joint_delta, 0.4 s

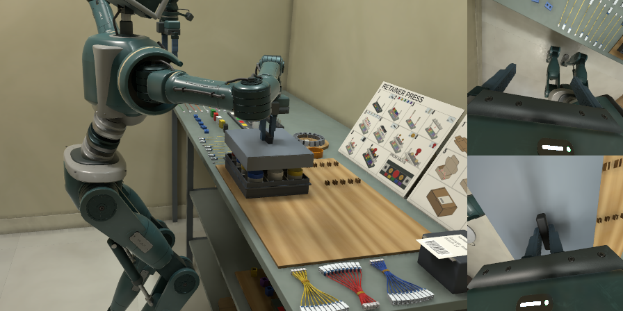R joints 91 64 -84 121 -86 96 -24, 383 -258 150, 0 0 -100, 99 -16 0, 15. L joints 13 128 26 132 -36 90 -134, 240 258 324, 0 0 -100, 0 -100 0, 110. Torso joints 345. Base. Camera -271 -1431 566, 40 85 -34, 91 -41 4

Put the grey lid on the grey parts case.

R474504488505472475499485 L501500500500500500500500 B500500500
